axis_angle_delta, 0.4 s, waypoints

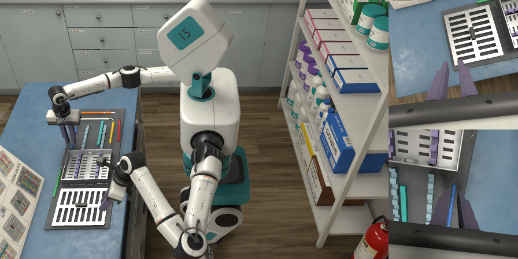R 628 -83 41, 0 0 -100, 100 3 0, 18. L 405 320 149, 47 -3 -88, -6 -100 0, 20. Base. Camera 114 1128 1299, -1 -72 -70, -100 0 2

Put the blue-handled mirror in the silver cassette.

right position: 0.0 0.0 -1.8; rotation: 0.98 0.19 0.01 0.5; gripper: 0.0
left position: 0.0 -0.1 0.0
base: 0.0 0.0 0.0
